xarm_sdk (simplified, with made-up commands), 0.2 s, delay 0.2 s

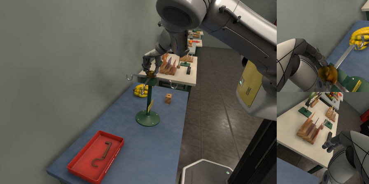R 549 -415 414, 0 0 -100, -8 -100 0, 104, tips 9 -10 133, 26 113 134, 7 112 136, -11 44 71. L 581 -24 337, 0 0 -100, -92 39 0, 36, tips 14 -24 134, 26 -77 136, 7 -77 135, -11 -43 71. Base. Camera 387 704 616, 30 -82 -48, -93 -36 3
right.set_servo_cartesian([549.0, -415.2, 413.7, 179.8, 0.2, -4.8])
right.set_gripper_position(850)
right.move_thumb(8.8, -9.9, 133.1)
right.move_index(25.9, 112.6, 134.5)
right.move_middle(6.7, 112.2, 135.7)
right.move_ring(-11.0, 43.7, 71.1)
left.set_servo_cartesian([580.7, -24.0, 337.5, 179.8, -0.3, -113.0])
left.set_gripper_position(297)
left.move_thumb(14.3, -24.4, 134.0)
left.move_index(25.7, -76.8, 135.5)
left.move_middle(6.9, -76.9, 135.2)
left.move_ring(-10.7, -43.4, 71.4)
base.move(0.0, 0.0, 0.0)

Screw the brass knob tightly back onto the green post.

right.set_servo_cartesian([548.4, -416.9, 413.4, 179.9, 0.2, -4.8])
right.set_gripper_position(849)
right.move_thumb(9.1, -10.1, 133.4)
right.move_middle(6.7, 112.4, 135.7)
right.move_ring(-11.0, 43.2, 70.5)
left.set_servo_cartesian([581.2, -26.1, 338.0, 180.0, 0.1, -61.5])
left.set_gripper_position(298)
left.move_thumb(14.5, -23.7, 133.8)
left.move_index(25.7, -76.1, 135.5)
left.move_middle(6.9, -77.0, 135.2)
left.move_ring(-10.7, -43.6, 71.4)
